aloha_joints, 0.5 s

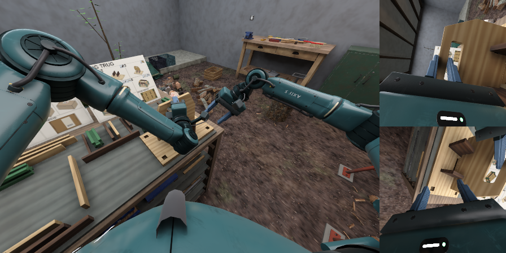R joints 77 49 -74 92 -77 67 -128, 528 -151 151, 14 56 -81, 19 79 58, 68. L joints 109 -3 -132 104 -160 98 45, 557 7 213, 99 12 1, 1 1 -100, 22. Torso joints 418. Base. Head -6 43. Camera 112 -8 491, 73 -7 -68, -10 -100 0
[1.894, -0.046, -2.303, 1.814, -2.796, 1.715, 0.783, 0.20, 1.345, 0.860, -1.291, 1.612, -1.346, 1.177, -2.232, 0.61, 0.418, 0.000, 0.000, 0.000, -0.097, 0.750]

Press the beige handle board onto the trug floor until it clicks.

[1.835, -0.065, -2.335, 1.778, -2.826, 1.725, 0.813, 0.11, 1.345, 0.859, -1.291, 1.611, -1.346, 1.177, -2.233, 0.61, 0.418, 0.000, 0.000, 0.000, -0.096, 0.750]
